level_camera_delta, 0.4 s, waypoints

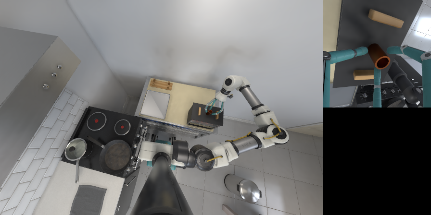R 400 855 295, -18 91 -38, -39 -42 -82, 45, tips 0 -29 200, 25 15 199, -25 15 200. Camera 1132, -1 93 36, 100 1 0

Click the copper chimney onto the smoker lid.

R497478494536500483499t500500500i501500500m499500500
